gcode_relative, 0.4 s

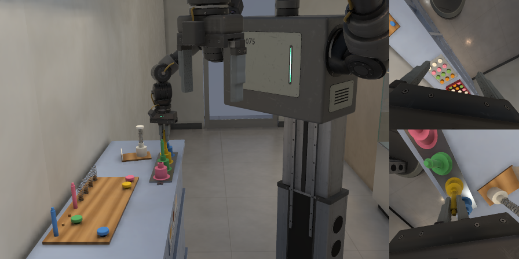R 15 -655 116, 0 0 -100, 52 -85 0, 13. L 576 236 525, 0 0 -100, 0 100 0, 110. Base. Camera 1051 741 657, -63 -73 -28, -75 66 -3

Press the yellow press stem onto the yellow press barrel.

T1 G91 G1 X-0.2 Y-0.8 Z-5.6 A0.0 B0.0 C0.0 S7.0
